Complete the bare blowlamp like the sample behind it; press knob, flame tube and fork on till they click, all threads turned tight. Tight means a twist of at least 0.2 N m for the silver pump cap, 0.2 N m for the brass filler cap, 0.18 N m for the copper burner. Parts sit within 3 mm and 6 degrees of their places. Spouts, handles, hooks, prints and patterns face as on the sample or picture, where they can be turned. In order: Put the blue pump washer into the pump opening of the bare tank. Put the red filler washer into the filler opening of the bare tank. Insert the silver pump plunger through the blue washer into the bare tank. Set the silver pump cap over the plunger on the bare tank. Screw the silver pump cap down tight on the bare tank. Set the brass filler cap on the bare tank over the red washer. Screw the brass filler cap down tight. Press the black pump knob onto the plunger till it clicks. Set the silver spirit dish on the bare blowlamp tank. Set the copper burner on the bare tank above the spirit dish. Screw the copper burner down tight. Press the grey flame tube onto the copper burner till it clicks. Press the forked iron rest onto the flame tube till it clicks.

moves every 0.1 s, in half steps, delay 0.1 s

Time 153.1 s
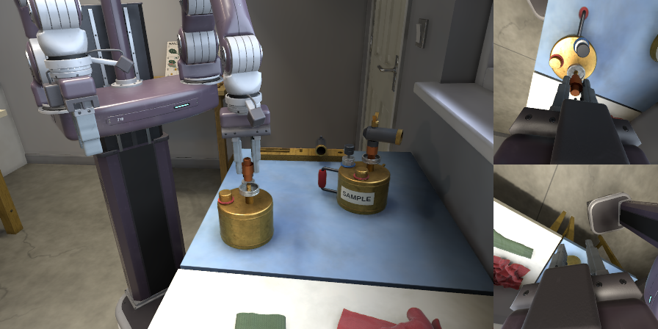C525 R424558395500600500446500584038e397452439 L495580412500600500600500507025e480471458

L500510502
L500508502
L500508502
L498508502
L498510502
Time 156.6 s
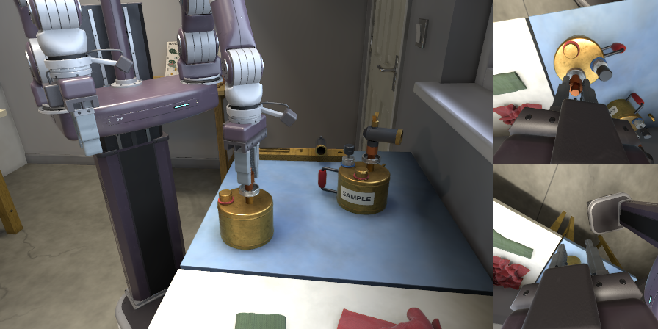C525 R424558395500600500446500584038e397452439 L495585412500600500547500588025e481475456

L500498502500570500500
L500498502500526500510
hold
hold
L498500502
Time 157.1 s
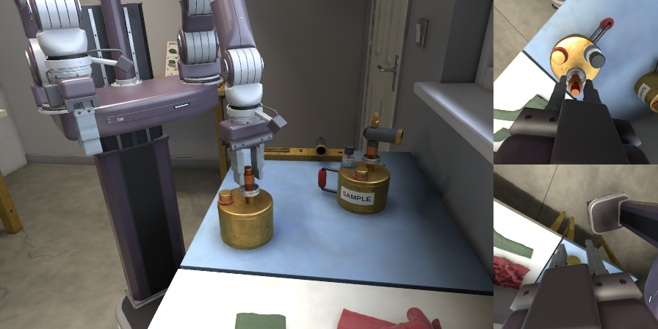C525 R424557395500600500446500584038e397452439 L496585412500600500586500551035e481475456

hold
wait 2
L500498502500450500500
L500498502500400500500
L500498502500382500500
L498498502502380498500
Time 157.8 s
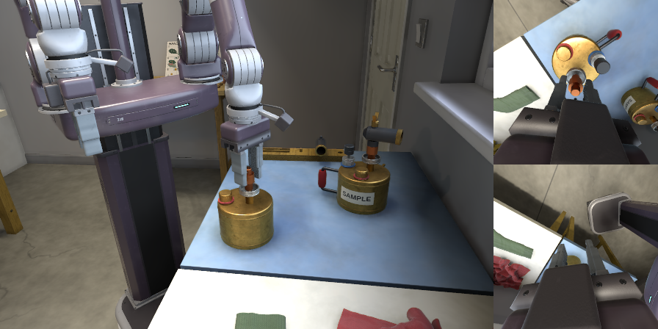C525 R424557395500600500446500584038e397452439 L495585412500600500562500578035e481475456

L498498502502380498500
L498498502500380500500
L500498502500380500500
L500500502500380500500
L500500502500380498500
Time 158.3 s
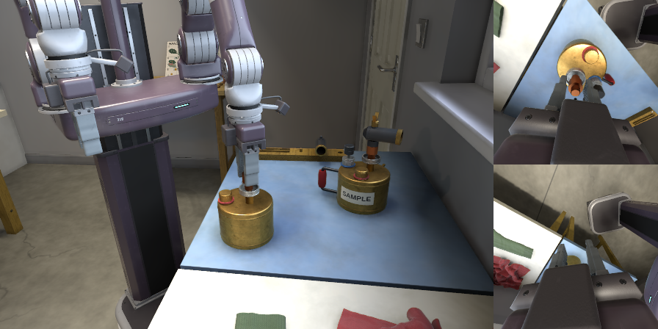C525 R424557395500600500446500584038e397452439 L495585412500600500457500590035e481475456

L500498502502380498500
L498498502502380500500
L498498502500378500500
L500498502500378500500
L500498502500380500500
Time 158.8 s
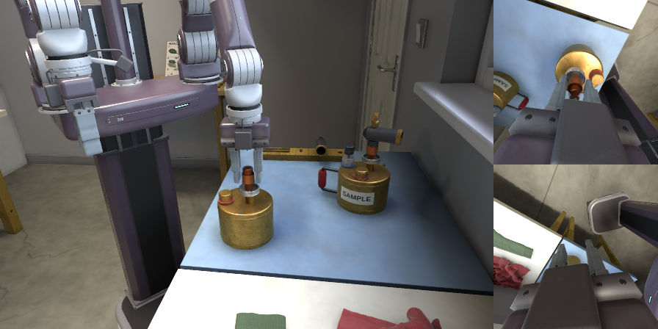C525 R424558395500600500446500584038e397452439 L495585412500600500400500500035e481476456

L500498502500382498500
L500498502500380498500
L498498502500380500500
L500498502500380500500
L500498502500380498500
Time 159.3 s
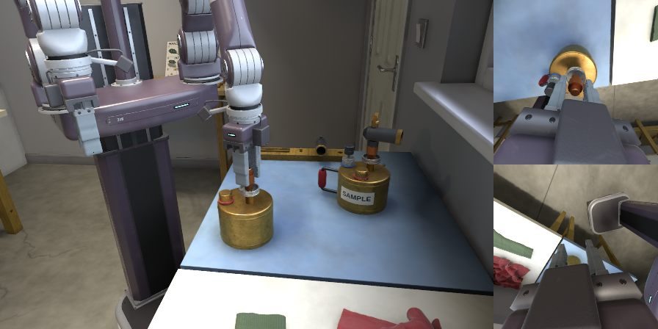C525 R424558395500600500446500584038e397452439 L495585412500600500456500410035e481476456

L500498502500378498500
L498498502500378500500
L498498502500380500500
L500500502500380500500
L500500502500380498500
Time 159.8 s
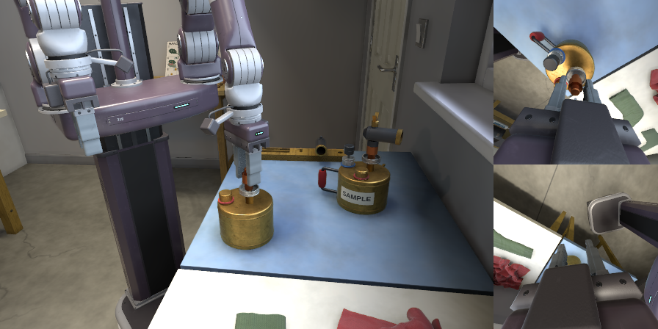C525 R424558395500600500446500584038e397452439 L495585412500600500562500422035e481476456

L500498502500380498500
L498498502500388500465
L498498502500428500500
hold
hold
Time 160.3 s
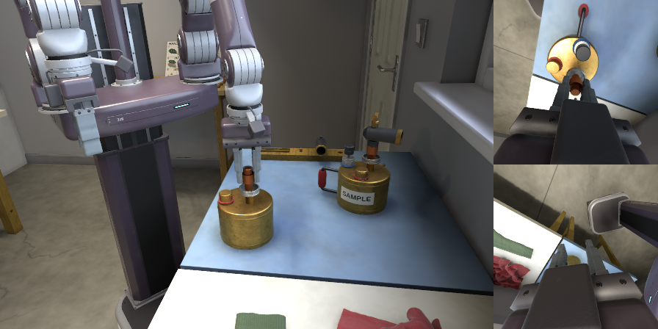C525 R424557395500600500446500584038e397452439 L495585412500600500600500507025e481476456

L500500502500508500500
L500500502500550500500
L500502502500596500500
L500502502500616500500
L500504502500620500500
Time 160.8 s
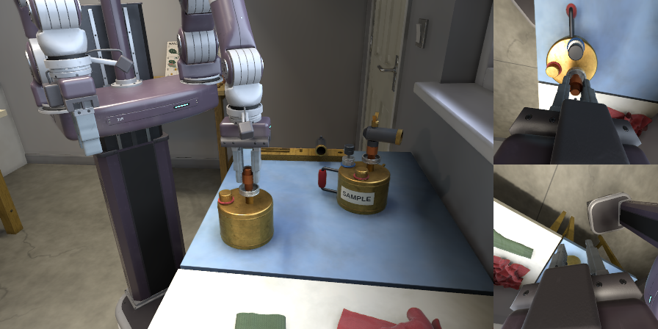C525 R424557395500600500446500584038e397452439 L495585412500600500596500473025e481476456

L500504502500620500500
L500504502498620502500
L500504502500620502500
L500504502500620502500
L500504502500622502500
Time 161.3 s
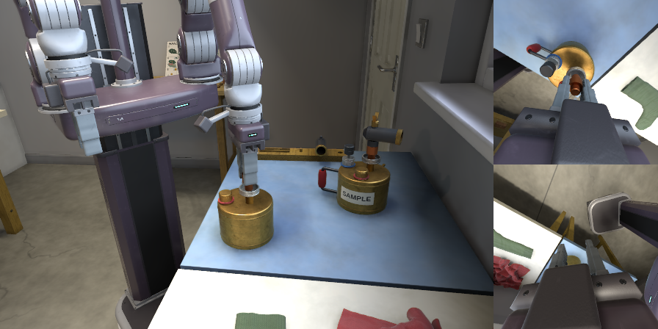C525 R424558395500600500446500584038e397452439 L495585412501600500518500402025e481476456

L500504502500622502500
L500504502500620502500
L500504502500620502500
L500504500500622502500
L500504500500620502500
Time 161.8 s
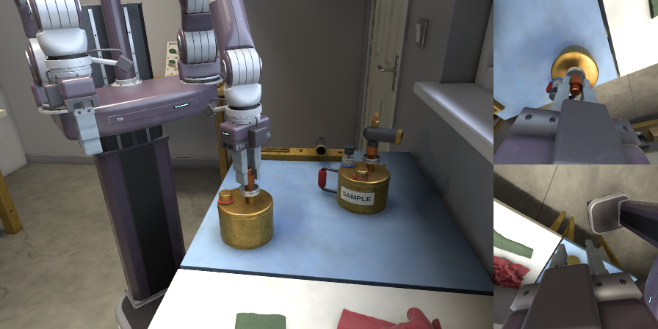C525 R424557395500600500446500584038e397452439 L495585412501600500419500441025e480476456

L500504500500620502500
L500504500502620502500
L500504500502620502500
L498504500502622502500
L498504500502622502500
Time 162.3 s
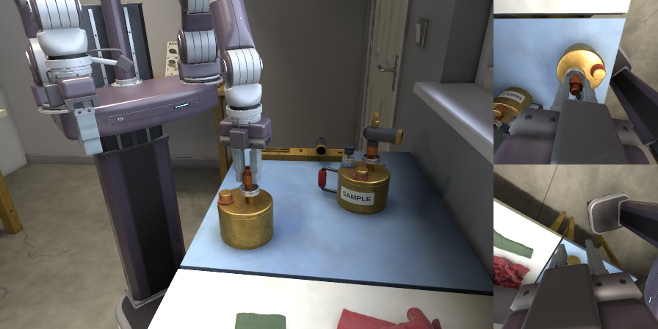C525 R424557395500600500446500584038e397452439 L496585412501600499411501546025e481476456

L498504500502622502500
L498504502502620502500
Re500502500 L498504502502620502500e503500492
L498502502502620502500
L498502502502620502500
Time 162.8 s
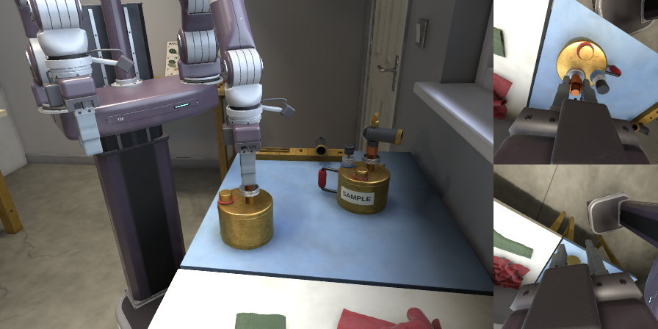C525 R424558395500600500446500584038e397453439 L496586412501600499504501600025e481476456

L498500502502620502500
L498500502502614502500
L498500502502570502500
L498498502502526500510
hold
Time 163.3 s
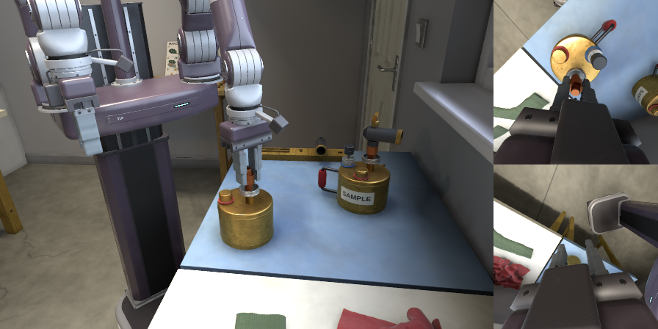C525 R424557395500600500446500584038e397453439 L496586412500600499584500554025e481476456

hold
hold
hold
hold
L500500502500450500500
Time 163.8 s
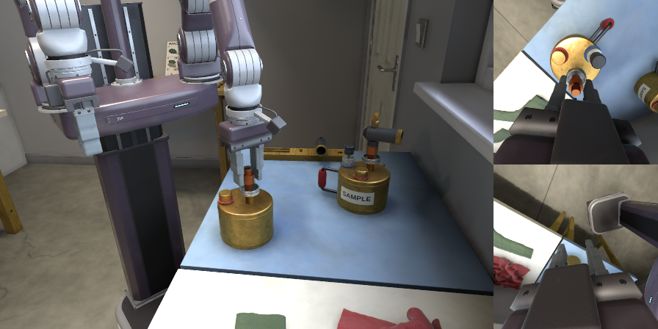C525 R424557395500600500446500584038e397452439 L495586412500600500586499552035e481476456

L500500502500400500500
L500498502500380500500
L500498502500380498500
L498498502500380498500
L498498502500380500500
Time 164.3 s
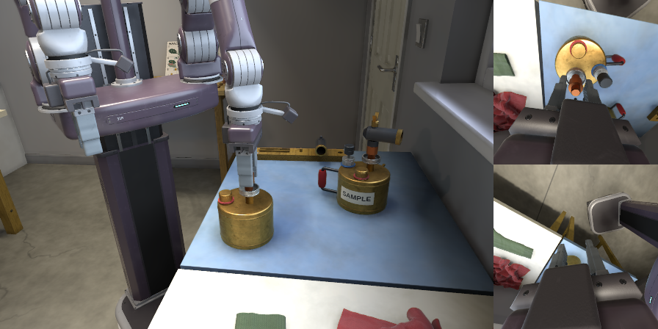C525 R424557395500600500446500584038e397452439 L496586412500600500511500599035e481476456

L500498502500380500500
L500498502500382500500
L498498502500380500500
L498500502502380500500
L500500502502380500500
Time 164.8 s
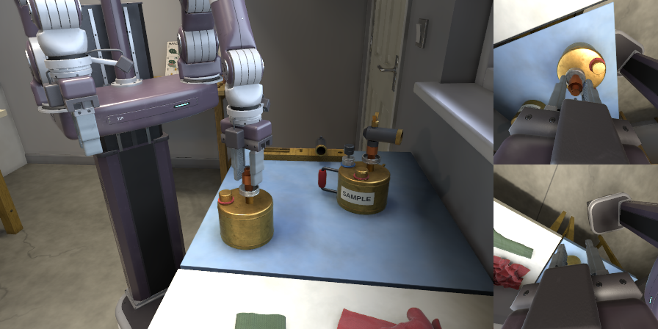C525 R424558395500600500446500584038e397452439 L495586412500600500415500553035e481476456

L500498502500380498500
L500498502500382498500
L498498502500380500500
L498498502500380500500
L500498502500380500500
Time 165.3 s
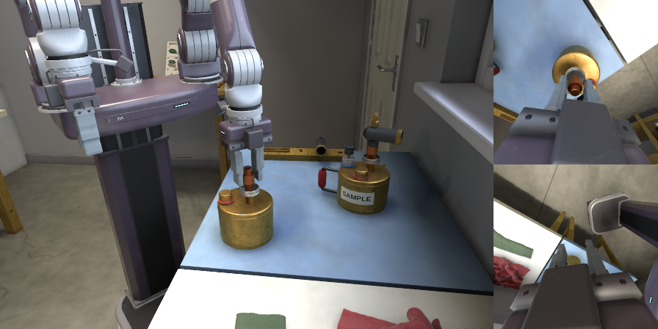C525 R424557395500600500446500584038e397452439 L495586412500600500416500446035e481476456

L500500502500380500500
L500500502500380500500
L498498502500380500500
L498498502500382500500
L500498502502380500500
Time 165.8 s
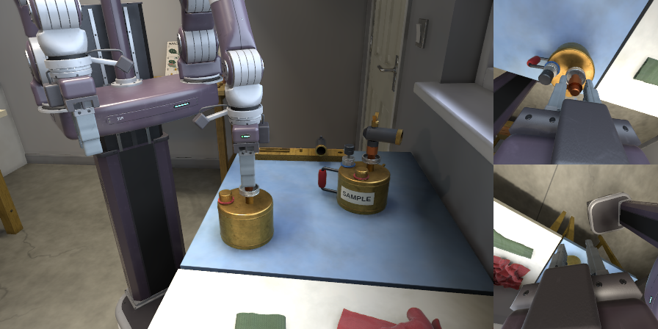C525 R424558395500600500446500584038e397452439 L495586412500600500511500401035e481476456

L500498502502380498500
L500498502500380498500
L498498502500380498500
L500498502500378500500
L500498502500388500465
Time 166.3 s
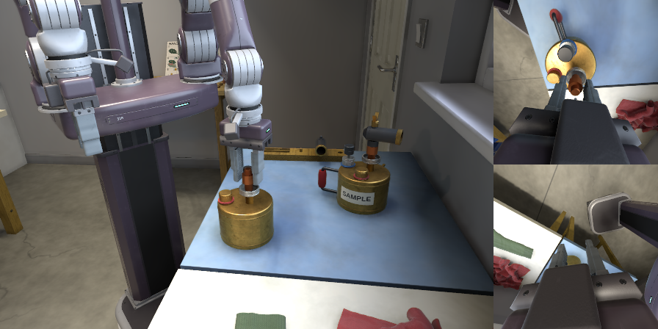C525 R424558395500600500446500584038e397452439 L495586412500600500594500467035e481476456

L500498502500430498500
L498498502500474498500
hold
L498498502500510500500
L498500502500552500500
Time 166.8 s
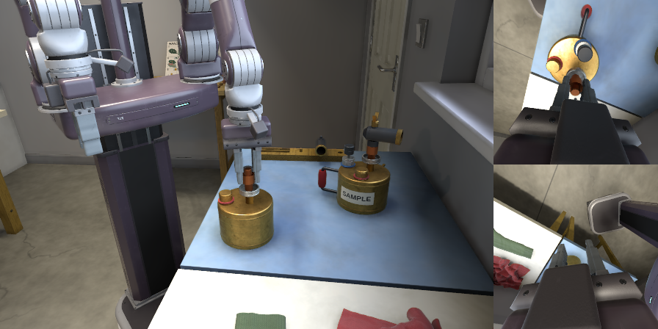C525 R424558395500600500446500584038e397452439 L495586412500600500600500509025e481476456

L498502502500596500500
L500502502498616500500
L500504502498618502500
L500504502500620502500
L500504502498620502500
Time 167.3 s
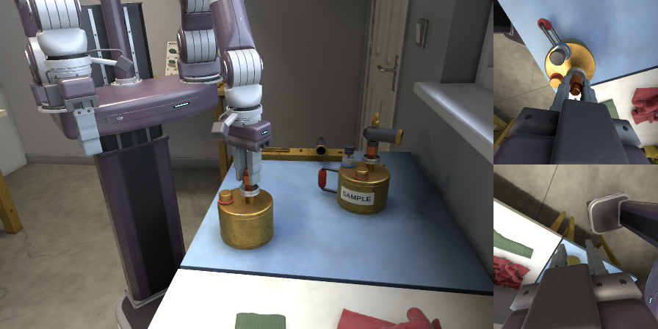C525 R424557395500600500446500584038e397452439 L495586412500600500568500427025e481476456

L500504502498622502500
L500504502500620502500
L500504502500622502500
L500504502500622502500
L500504502500622502500
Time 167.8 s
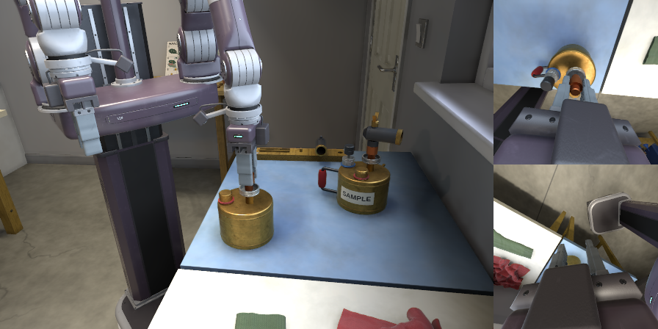C525 R424557395500600500446500584038e397453439 L495586412501600500463500407025e480476456

L500504502500620502500
L500504502500620502500
L500504502502620502500
L498504502502622502500
L498504502502622502500
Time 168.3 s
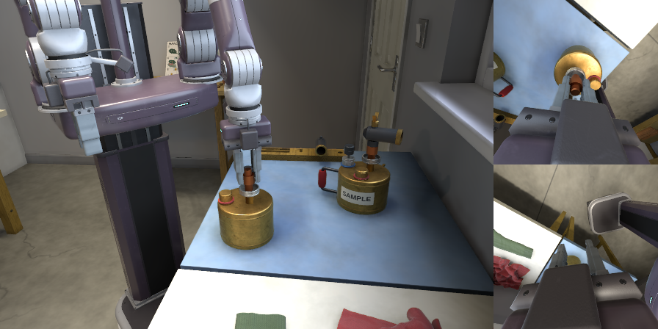C525 R424557395500600500446500584038e397453439 L495586412501600499400501492025e481476456

L498504502502622502500
L498504502502620502500
L498504502502620502500
L498504502502620502500
L498504502502620502500
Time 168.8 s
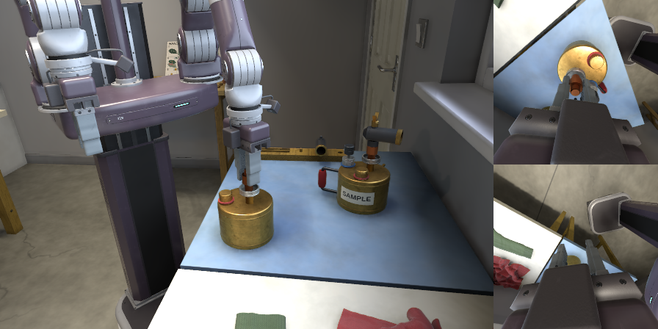C525 R424557395500600500446500584038e397453439 L496586412500600499441501580025e481476456

L498504502502622502500
L498502502502622500500
L498502502502620500500
L498500502502620500500
L498500502502614500500
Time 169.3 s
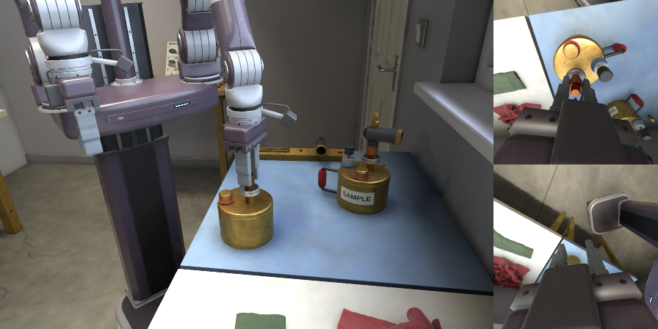C525 R424558395500600500446500584038e397453439 L496586412500600499556500583025e481476456

L498498502502572500500
L498498502502526500510
hold
hold
L500498502500500500500
